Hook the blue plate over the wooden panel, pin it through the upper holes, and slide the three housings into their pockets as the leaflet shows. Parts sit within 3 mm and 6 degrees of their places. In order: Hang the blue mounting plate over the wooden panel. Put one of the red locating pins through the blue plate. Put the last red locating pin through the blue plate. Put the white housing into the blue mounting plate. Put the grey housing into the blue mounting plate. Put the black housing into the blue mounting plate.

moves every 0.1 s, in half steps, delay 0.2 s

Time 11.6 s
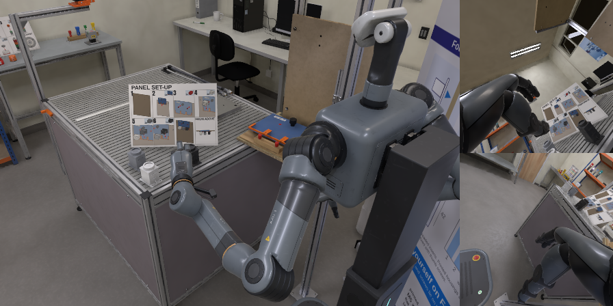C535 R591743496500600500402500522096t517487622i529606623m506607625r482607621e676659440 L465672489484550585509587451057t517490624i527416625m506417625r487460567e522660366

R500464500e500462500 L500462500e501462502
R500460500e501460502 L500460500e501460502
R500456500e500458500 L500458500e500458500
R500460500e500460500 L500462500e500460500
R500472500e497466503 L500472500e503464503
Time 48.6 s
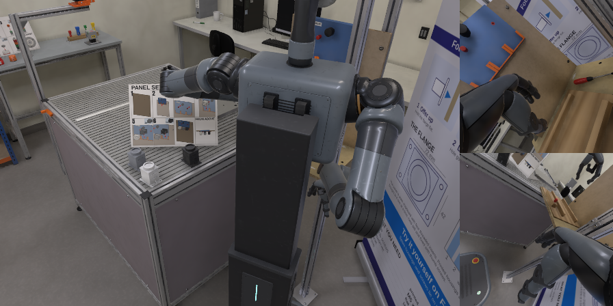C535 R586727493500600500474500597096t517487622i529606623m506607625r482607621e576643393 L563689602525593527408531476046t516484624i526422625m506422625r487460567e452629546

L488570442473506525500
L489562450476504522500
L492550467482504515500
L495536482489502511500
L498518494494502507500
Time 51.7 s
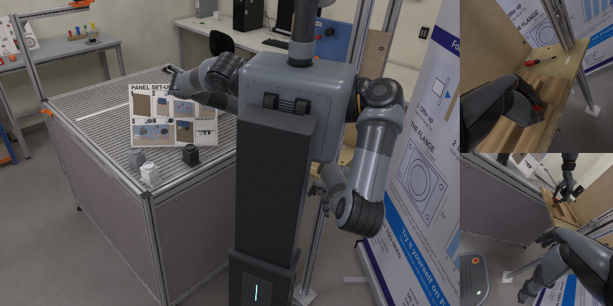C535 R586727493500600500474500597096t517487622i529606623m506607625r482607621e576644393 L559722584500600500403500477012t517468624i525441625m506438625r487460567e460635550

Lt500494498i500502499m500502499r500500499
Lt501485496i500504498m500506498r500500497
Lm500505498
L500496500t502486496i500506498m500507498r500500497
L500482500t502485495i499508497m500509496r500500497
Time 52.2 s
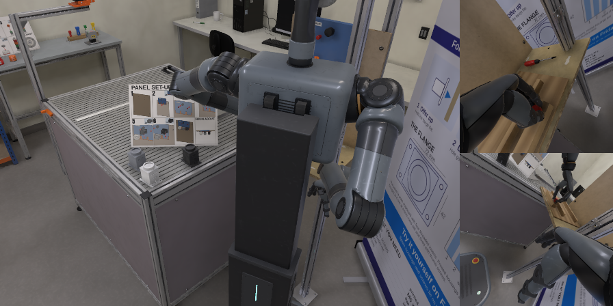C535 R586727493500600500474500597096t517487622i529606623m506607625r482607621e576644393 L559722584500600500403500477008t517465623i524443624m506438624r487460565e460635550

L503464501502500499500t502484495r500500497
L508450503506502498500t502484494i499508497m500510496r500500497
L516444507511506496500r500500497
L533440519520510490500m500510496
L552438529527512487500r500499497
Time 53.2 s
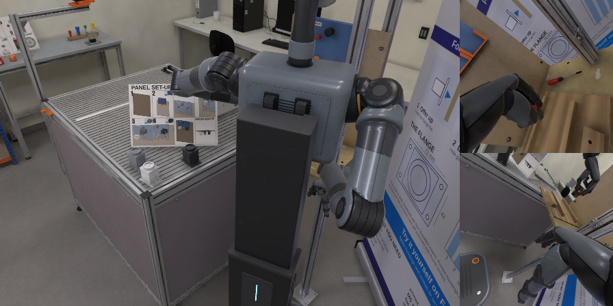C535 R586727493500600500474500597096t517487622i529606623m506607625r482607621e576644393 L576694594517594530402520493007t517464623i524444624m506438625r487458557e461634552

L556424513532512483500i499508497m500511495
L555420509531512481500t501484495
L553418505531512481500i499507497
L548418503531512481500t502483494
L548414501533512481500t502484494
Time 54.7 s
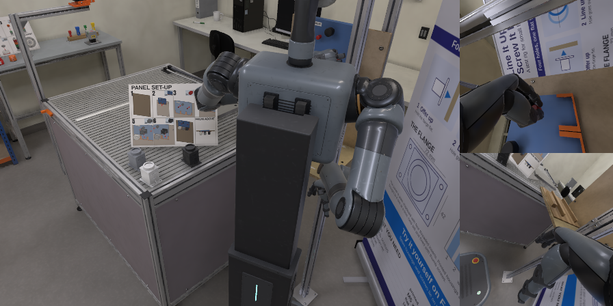C535 R586727493500600500474500597096t517487622i529606623m506607625r482607621e576644393 L615623596565518574428545553006t517464623i524444624m506438624r486458556e485650552

L534466517519504488500t502482493i499508497m500512494
L526486518514502492500t502484495i499507498m500511495
L513496512507502495500
hold
Lt502484494
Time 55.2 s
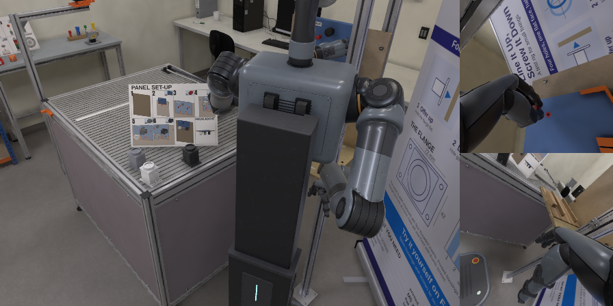C535 R586727493500600500474500597096t517487622i529606623m506607625r482607621e576643393 L623614599568500573434543562007t517465623i524445624m506438624r486458556e496652552

hold
hold
hold
hold
L502502499500498500500
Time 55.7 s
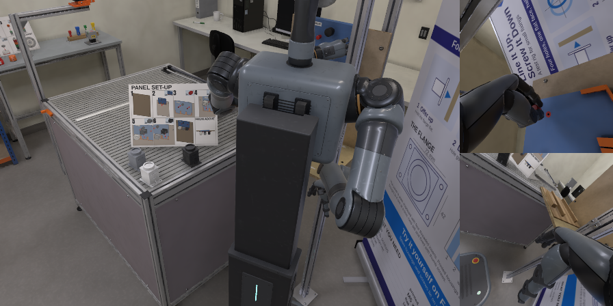C535 R586727493500600500474500597096t517487622i529606623m506607625r482607621e576643393 L623614599569500573434543562006t517465623i524445624m506438624r486458556e496652552

L503504501
L505506502500498500500
L508506505500498500500
L509504507
L507500508
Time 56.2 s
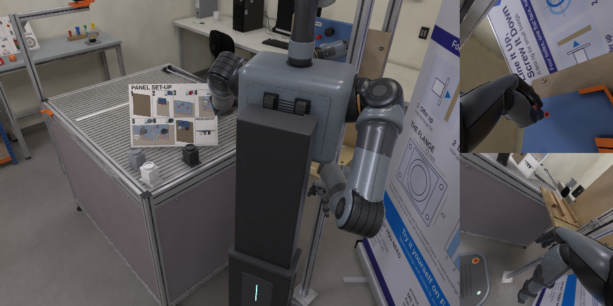C535 R586727493500600500474500597096t517487622i529606623m506607625r482607621e576644393 L624616600567500574433543561006t517465623i524445624m506438624r486458556e497653551

L507500508
L507500508
L507500508
L507498508
L507498508
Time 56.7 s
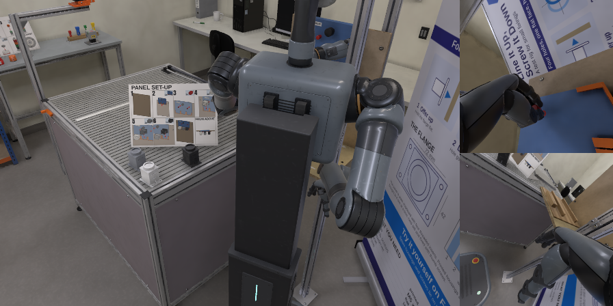C535 R586727493500600500474500597096t517487622i529606623m506607625r482607621e576643393 L626616602567500574433543561006t517465623i524445624m506438624r486458556e500653552

L507500508
L507500508
L509498507
L510498509
L507500508
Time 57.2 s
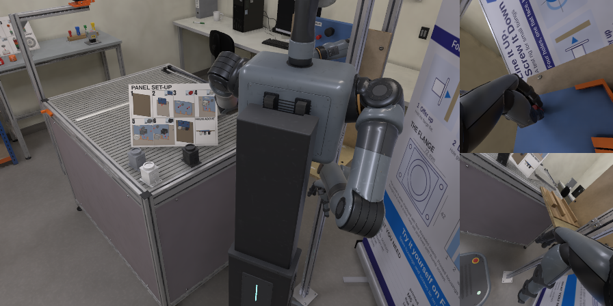C535 R586727493500600500474500597096t517487622i529606623m506607625r482607621e576643393 L628616604567500574433543561006t517465623i524445624m506438624r486458556e502652553

hold
Li500507497m500511495
Lt502483494m500512495
Lt502482494
Lt501488496i500505498m500508496
L503500503t500497499i500501500m500502499
Lt500501500i500499500m500499500
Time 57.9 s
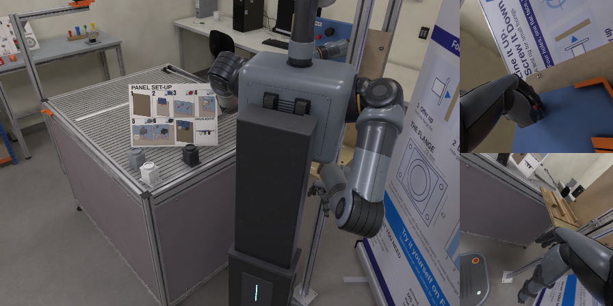C535 R586727493500600500474500597096t517487622i529606623m506607625r482607621e576643393 L629616605567500574433543561006t517465623i524445624m506439624r486458556e503651553

L503502503t500501500i500498500m500498500
L504504505t500502500i500498500m500498500
Lt500502500i500497500m500497500
L497502497t500507500i501490500m500493500r500501502
L483498483t500512500i501485500m500488500r500501505
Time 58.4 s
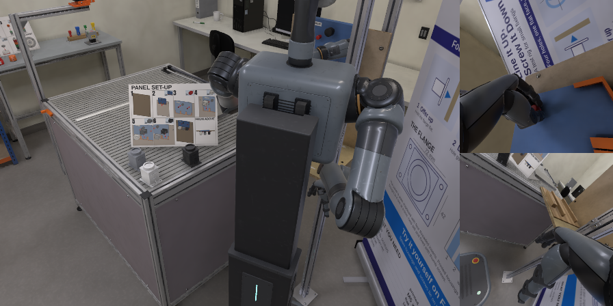C535 R586727493500600500474500597096t517487622i529606623m506607625r482607621e576643393 L630616606567500574433543561012t517468623i524442624m506436624r486458556e504651553

L465500471497500499500t500516500i502481500m500485500r500500506
L443510464492500497500t500518500i502481500m500483500r500501505
L426522464487500494500t500518500i502482500m500483500r500501505
L413536474482502492500m500489500r500501504
L406546483479502491500m500496500
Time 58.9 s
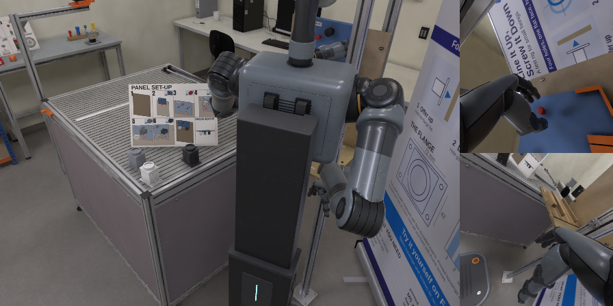C535 R586727493500600500474500597096t517487622i529606623m506607625r482607621e576644393 L618619598567502574434548558057t517489624i527417624m506414625r487459563e493656547

L402552486477502492500
L402552486476500492500r500500501
L404552484476500494500
L404552484477502496500
L402550484475502497500
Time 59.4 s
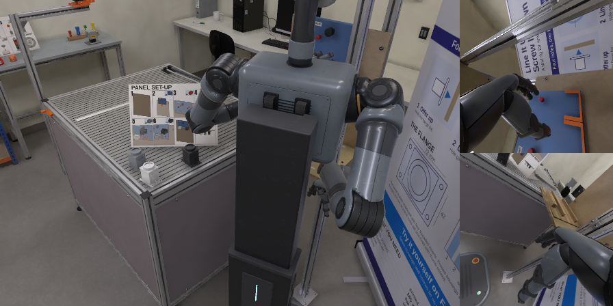C535 R586727493500600500474500597096t517487622i529606623m506607625r482607621e576644393 L593632594569513572439563548069t517496624i527411624m506410625r487459567e471661530

L402550484475500497500
L403550482475500497500
L402548480476502499500
L402546480474502499500
L402546480475500501500
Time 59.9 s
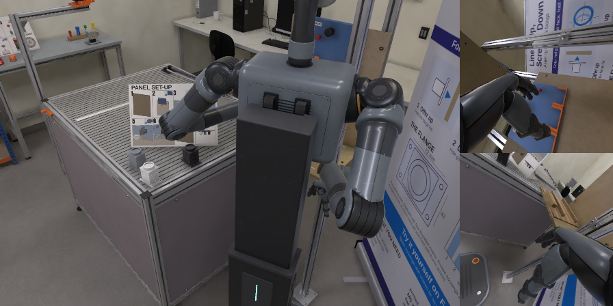C535 R586727493500600500474500597096t517487622i529606623m506607625r482607621e576644393 L567645589570527566441573533069t517496624i527411624m506410625r487459567e450654512

L402546480475498501500
L401546478473498502500
L401544478474500504500
L401544476474500504500
L401544476472498504500
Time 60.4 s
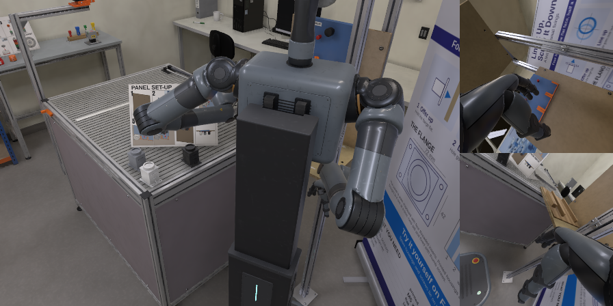C535 R586727493500600500474500597096t517487622i529606623m506607625r482607621e576644393 L540658582570543557439578515069t517496624i527411624m506410625r487459567e435638497

L401542476472498504500
L401542476472498506500
L400542474472496506500
L400540474471496507500
L400540474471496509500
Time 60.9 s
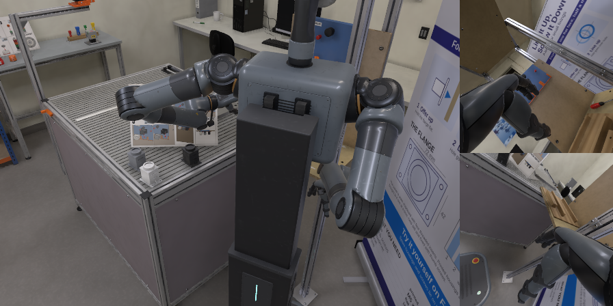C535 R586727493500600500474500597096t517487622i529606623m506607625r482607621e576644393 L514670575566560545436576494069t517496624i527411624m506410625r487459567e428619487

L400538474471496509500e493448488
L399538472471496509500e498468479
L400538470469494510500e504494466
L400536470469492510500e509512456
L400534468470492512500e511522457
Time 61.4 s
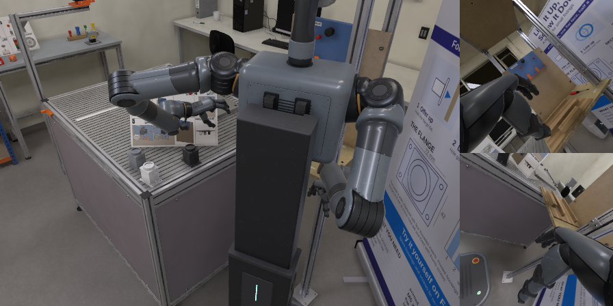C535 R586727493500600500474500597096t517487622i529606623m506607625r482607621e576643393 L488681567559575529430566472069t517496624i527411624m506410625r487459567e427608482

L402534467470494512500e510520466
L404534468468492512500e508518477
L402534469468490512500e505506485
L402532467468490512500e501502497
L403532465468490512500e498498505
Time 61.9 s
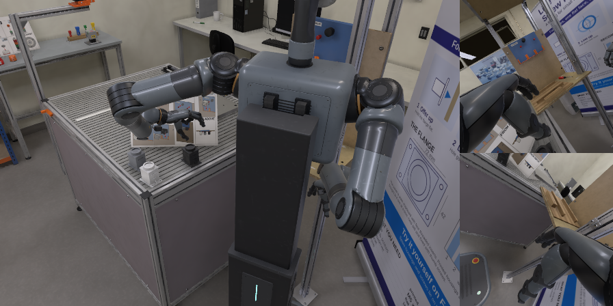C535 R586727493500600500474500597096t517487622i529606623m506607625r482607621e576643393 L461690557549586511427548450069t517496624i527411624m506410625r487459567e429612473

L403530465467490515500e497500510
L403530465467488515500e500510506
L405530464467486515500e502522506
L411530464469486514500e503530507
L421530466471488513500e501522515
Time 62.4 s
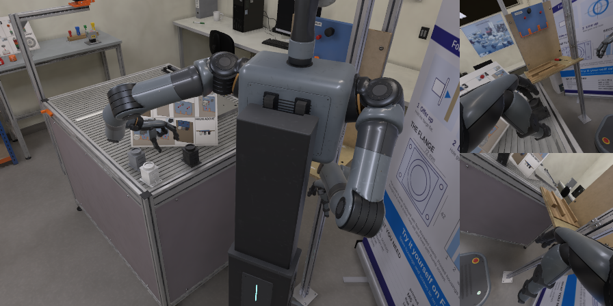C535 R586727493500600500474500597096t517487622i529606623m506607625r482607621e576644393 L435699546539591488430521432069t517496624i527411624m506410625r487459567e429615474

L435532471475490512500
L457528482482492509500
L477522492490494506500
L492512497495498504500
hold
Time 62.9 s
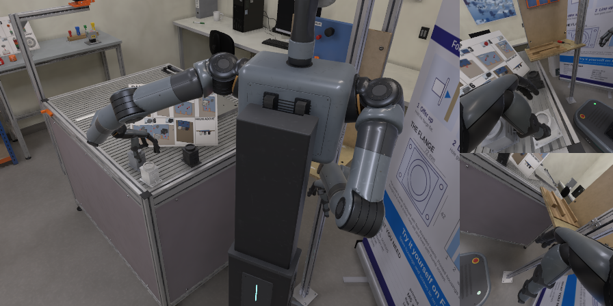C535 R586727493500600500474500597096t517487622i529606623m506607625r482607621e576643393 L419707539533590473435501424069t517496624i527411624m506410625r487459567e429619479

hold
hold
hold
L501514497t500499500i500502500
L502530493i500501500m500502500
L502542493500498500500
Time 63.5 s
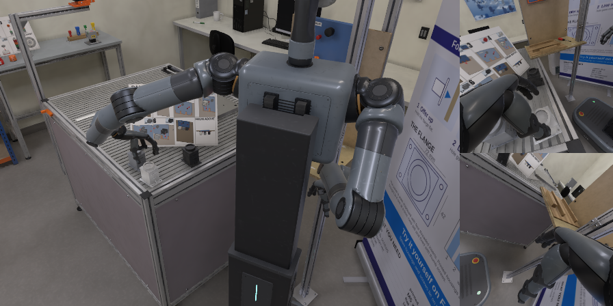C535 R586727493500600500474500597096t517487622i529606623m506607625r482607621e576643393 L419708539532591473435500424069t517496624i527411624m506410625r487459567e429619479

L500546496t500499500m500501500
L501548497
L501548497498500501500
L500542500
L501530502
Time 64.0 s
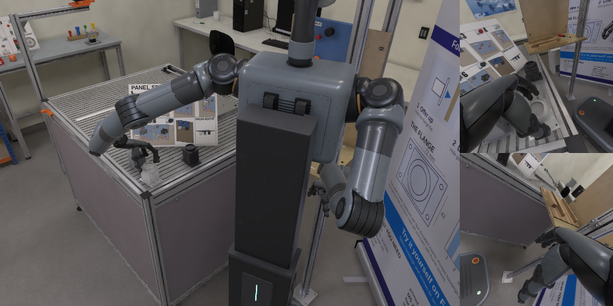C535 R586727493500600500474500597096t517487622i529606623m506607625r482607621e576643393 L420719538533590473436500423067t517495624i527412624m506412625r487459567e431628483

L500516500
hold
hold
hold
Lt500495500i499506500m500505500
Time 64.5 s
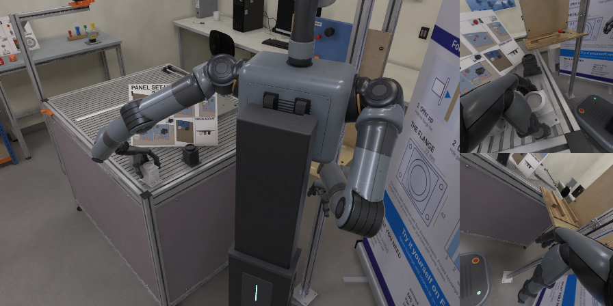C535 R586727493500600500474500597096t517487622i529606623m506607625r482607621e576643393 L420725538533590472436499423067t517495624i527412624m506412625r487459567e432631485

hold
Lt500495500i499506500m500505500
Lt500495500i499506500m500505500
Lm500505500
Lt500496500i499505500m500505500
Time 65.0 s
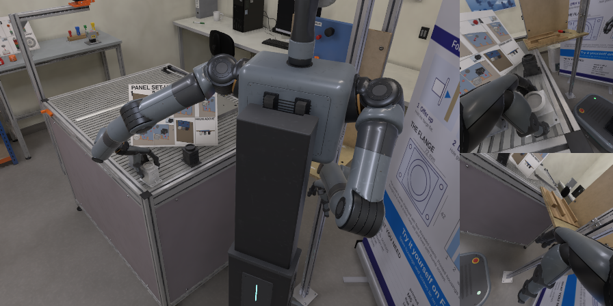C535 R586727493500600500474500597096t517487622i529606623m506607625r482607621e576643393 L420725538533590472436499423055t517490624i527419624m506417625r487459567e432631485

Lt500496500i500505500m500505500
Lt500501500i500499500m500505500
Lt500493500i500502500m500503499
Lt501479497i499508499m500508498r500500497
Lt502467493i499515498m500513496
Lt503466491i499516497m500516495r500500497
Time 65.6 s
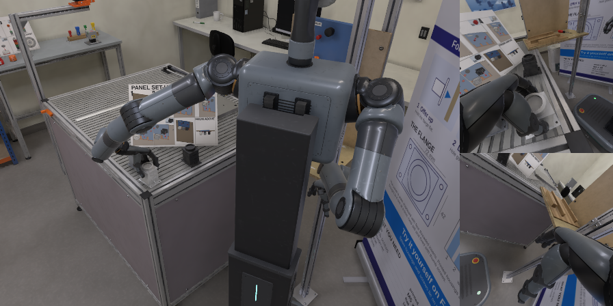C535 R586727493500600500474500597096t517487622i529606623m506607625r482607621e576643393 L420725538533590472436499423049t517488624i526422624m506422625r487459567e432631485

L500490500t503465491i499519497m500518495r500500497
L501472502502500499500r500500497
L508452505507502495500r500500497
L522436513512504487500r500500497
L541430523518506480500
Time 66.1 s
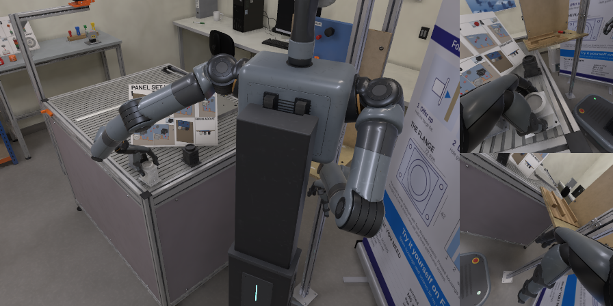C535 R586727493500600500474500597096t517487622i529606623m506607625r482607621e576643393 L420721538533590473436500423046t516485624i526423625m506423625r487459561e431627482

L559432537521506477500t505465491r500499497
L573440545523506476500e507506478
L579446549523506476500
L580452551523506476500r500499499
L581454550523506476500
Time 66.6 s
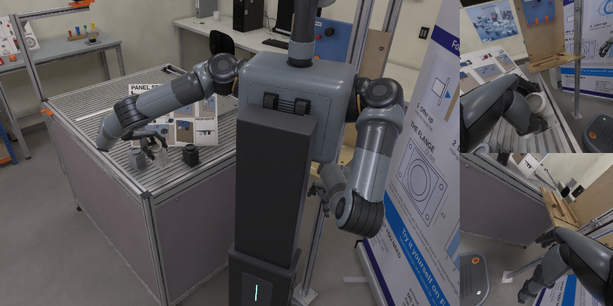C535 R586727493500600500474500597096t517487622i529606623m506607625r482607621e576644393 L434704547548587487434526429046t517485624i526423625m506423625r487458558e432626476

L584458551523506476500
L584460551521504477500
L586462550521504477500
L586462550521504477500
L587464552520502479500
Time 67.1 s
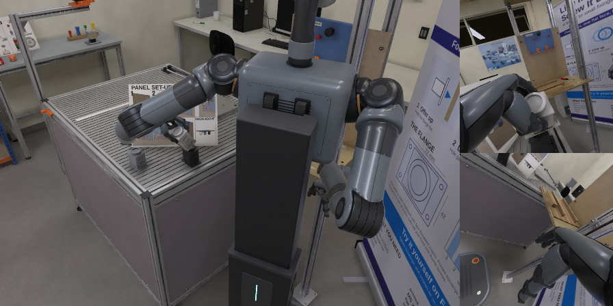C535 R586727493500600500474500597096t517487622i529606623m506607625r482607621e576644393 L457692561565576501439553441046t517485624i526423625m506423625r486458557e435633477

L586464550520502479500
L588464550520502479500e527548520
L588464550519502482500e528548523
L588462550519500482500
L587462548519500482500
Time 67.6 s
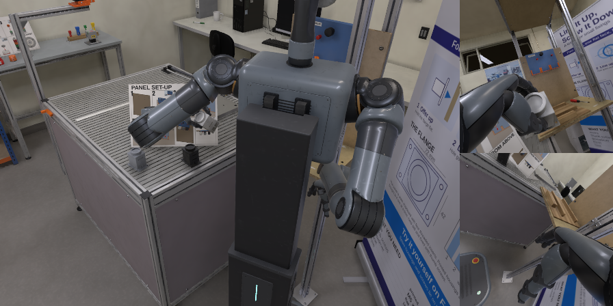C535 R586727493500600500474500597096t517487622i529606623m506607625r482607621e576643393 L481681576578561512450573454046t517485624i526423625m506423625r486458557e441645482

L589462547518500485500
L589462547518500485500
L589460547518500485500
L588458545516500485500
L588456545516500485500
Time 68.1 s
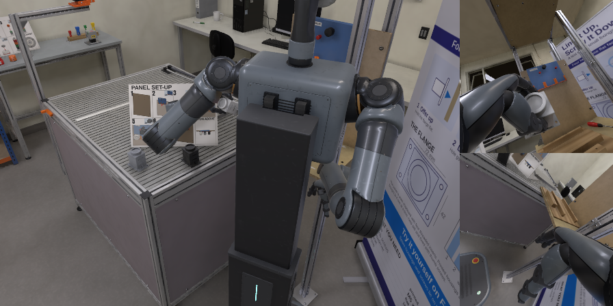C535 R586727493500600500474500597096t517487622i529606623m506607625r482607621e576643393 L505670589587546520462587468046t517485624i526423625m506423625r486458557e449656492

L588456545516498485500
L587456543517498487500e554536546
L587454542515498488500
L587452542515496490500
L587450542515496490500
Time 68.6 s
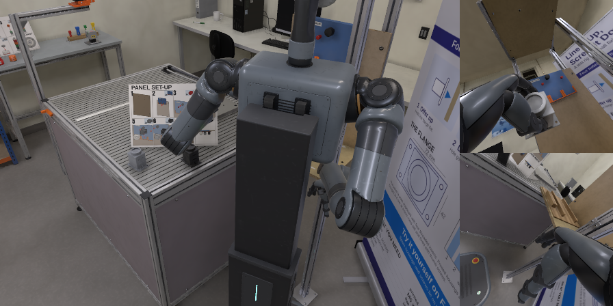C535 R586727493500600500474500597096t517487622i529606623m506607625r482607621e576643393 L529658601591531526474595481046t517485624i526423625m506423625r486458557e462665505

L587450542515496490500
L587448542513498491500
L585448542514496492500
L584446540514496492500
L584448540512496493500
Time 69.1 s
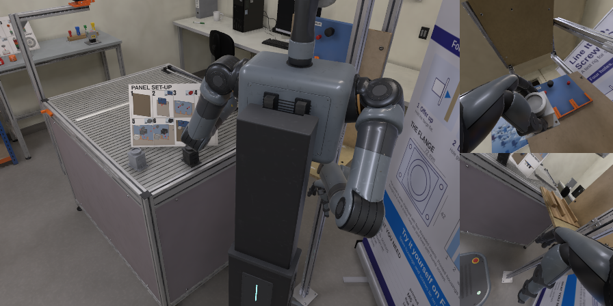C535 R586727493500600500474500597096t517487622i529606623m506607625r482607621e576643393 L552644613593518531483598494046t517485624i526423625m506423625r486458557e477668520

L583446543512496493500
L579450543513496495500
L572458541511496496500
L557470536507496497500
L541480527506496498500e544486526
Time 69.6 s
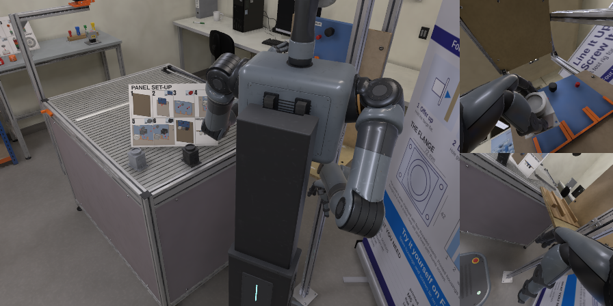C535 R586727493500600500474500597096t517487622i529606623m506607625r482607621e576643392 L574630625593508536489599505046t517485624i526423625m506423625r486458557e495665535

L522490517
L509496507502498499500
hold
hold
hold
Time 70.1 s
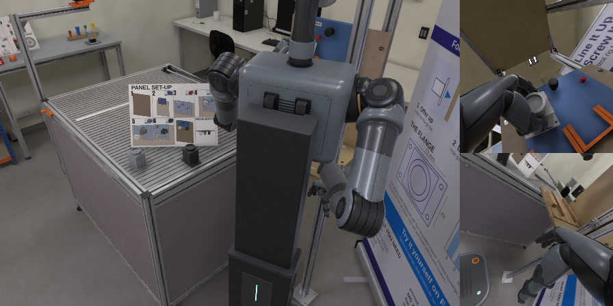C535 R586727493500600500474500597096t517487622i529606623m506607625r482607621e576643393 L582626630592505538491599509046t517485624i526423625m506423625r486458557e501663539

hold
hold
hold
L507498506500502500500
L515498511498506501500
L518500514
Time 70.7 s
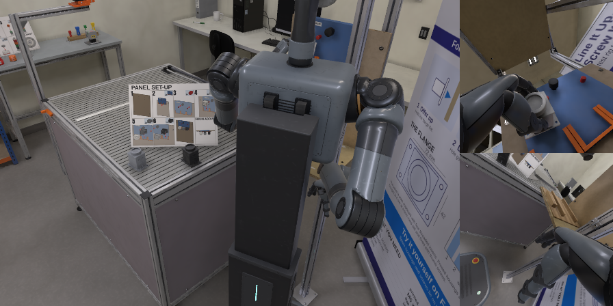C535 R586727493500600500474500597096t517487622i529606623m506607625r482607621e576643393 L583626631592505538491599509046t517485624i526423625m506423625r486458557e501662540

L517504515
L512510508
L505516502
L502516499
L504512499497500499500
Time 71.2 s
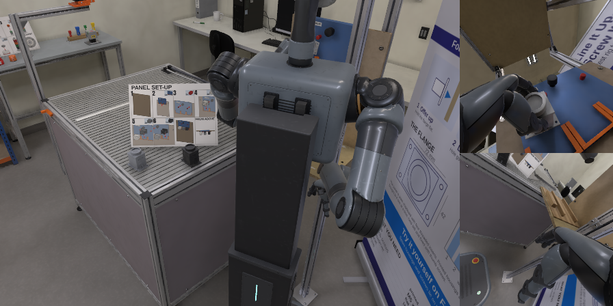C535 R586727493500600500474500597096t517487622i529606623m506607625r482607621e576643393 L586628633593506536491599509046t517486624i526423625m506423625r486458557e504660543

L501518502489500489500
L495526504482500481500
L497536503486500486500e508508488
L500542500e500502496
L500542500e501500497
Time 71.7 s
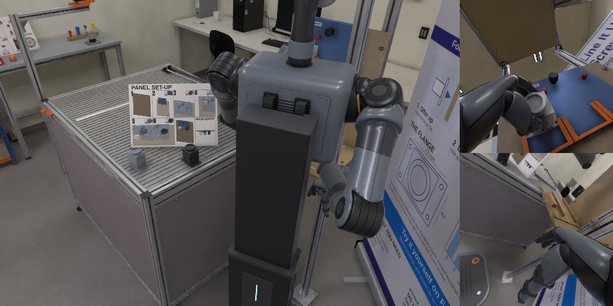C535 R586727493500600500474500597096t517487622i529606623m506607625r482607621e576644393 L585634634594500535500600500046t517485624i526423625m506423625r486458557e507662540

L502536499e506502498
L502520499e502502499
L502506499500500500500
L502502499
hold
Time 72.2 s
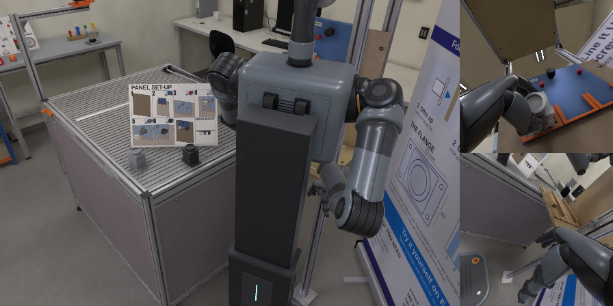C535 R586727493500600500474500597096t517487622i529606623m506607625r482607621e576644393 L585641634593499536501600499046t517485624i526423625m506423625r486458557e507662540

hold
L502504499t502482497i499509498m500509498
Lt500501500i500501500m500501500
L502504499i500499500m500499500
Lt500502500i500499500m500499500
Lt500501500i500498500m500498500
L499502498t500502500i500498500m500498500
L489500487t500507500i501492500m500492500r500501504
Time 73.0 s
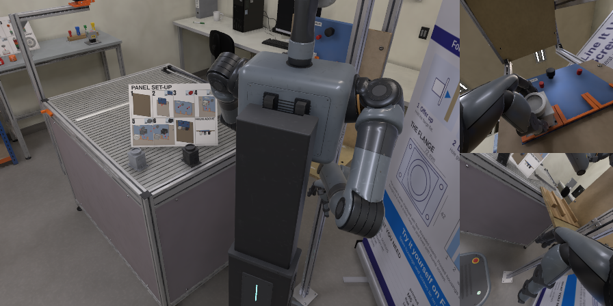C535 R586727493500600500474500597096t517487622i529606623m506607625r482607621e576644393 L585641634593500536501600499051t517488624i527420625m506420625r486458557e507662540

L475500473t500510499i501487499m500487499r500501505
L458498458t500507500i501491500m500490500r500501505
L446500448498502501500i500497500m500497500r500501505
L431514449494506507500r500501505
L421530457487508511500
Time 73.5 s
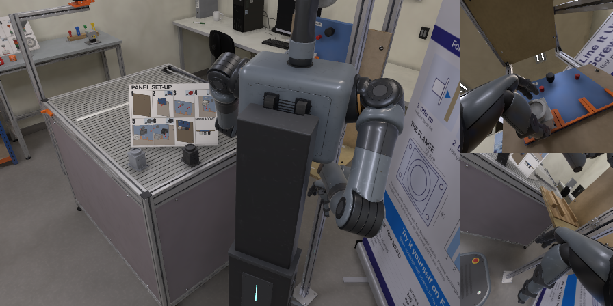C535 R586727493500600500474500597096t517487622i529606623m506607625r482607621e576644392 L577641625594501535500600498072t516497624i528409625m506408625r487459563e499667531

L412542467484510515500
L410548472484510515500
L409550475485508517500
L409550475485508517500
L408548473486508518500
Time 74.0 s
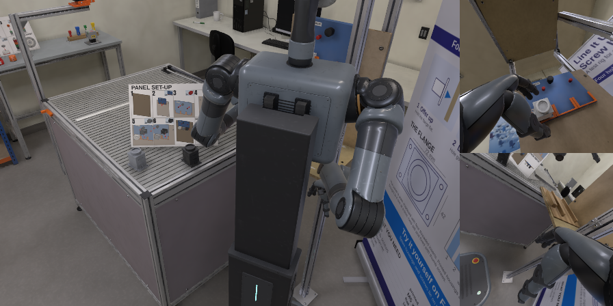C535 R586727493500600500474500597096t517487622i529606623m506607625r482607621e576644392 L554653616594518527485598485070t516497624i528410625m506410625r487460566e477668521

L409548475486506518500
L409548475488506518500
L407546476488506518500e446472476
L407546476486504520500e450470476
L407546476486504520500
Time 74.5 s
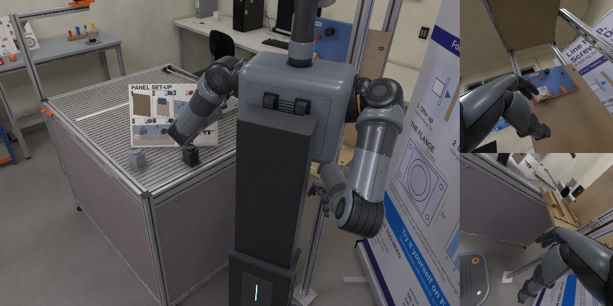C535 R586727493500600500474500597096t517487622i529606623m506607625r482607621e576644392 L529667609591537519468591475070t516497624i528410625m506410625r487460566e459661513

L406542474488502520500
L406540474489502521500
L406540474487500522500
L408538471487500522500
L405536470489500521500
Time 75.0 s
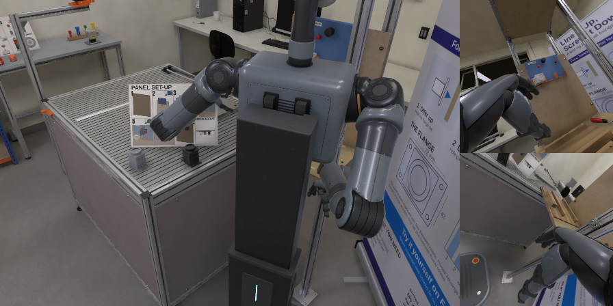C535 R586727493500600500474500597096t517487622i529606623m506607625r482607621e576643393 L504679601582555512451580465070t516497624i528410625m506410625r487460566e446651507

L405534470489500521500
L405532470487498522500
L405530470487496522500
L404528468489496521500
L404528468490494523500
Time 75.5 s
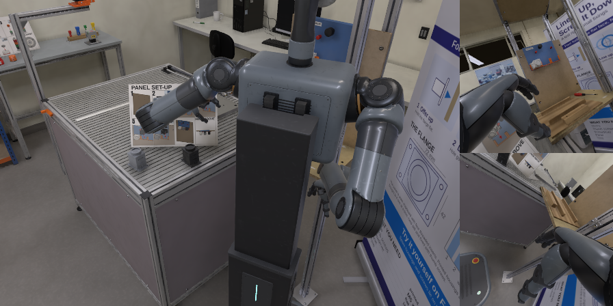C535 R586727493500600500474500597096t517487622i529606623m506607625r482607621e576643393 L478689593569572506437564456070t516497624i528410625m506410625r487460566e437641503

L403526466488494524500
L403524466488494524500
L403520466487492522500
L403518466487492522500
L403518465488490524500
